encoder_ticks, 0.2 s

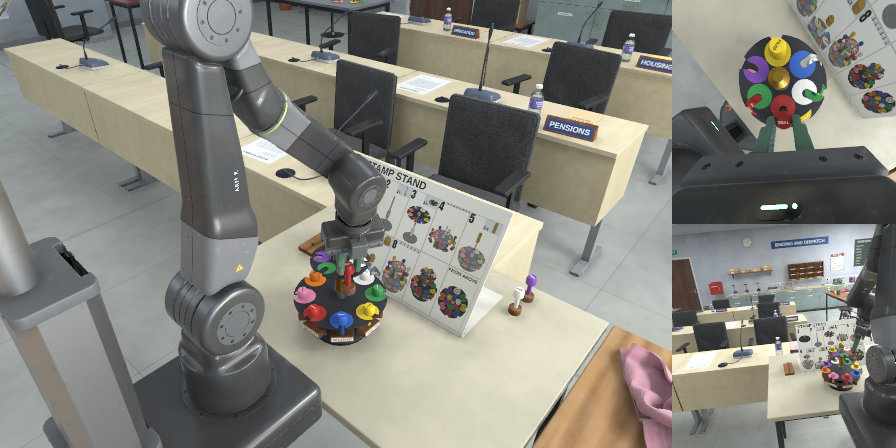R joints 0 13 119 19 42 -74, 355 -12 221, 12 22 -97, 87 -49 0, 23. Torso joints 524. Base. Camera -223 -562 850, 59 59 -55, 70 -71 -2
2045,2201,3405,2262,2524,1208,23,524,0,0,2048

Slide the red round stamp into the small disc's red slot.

2017,2217,3403,2267,2504,1228,0,524,0,0,2048
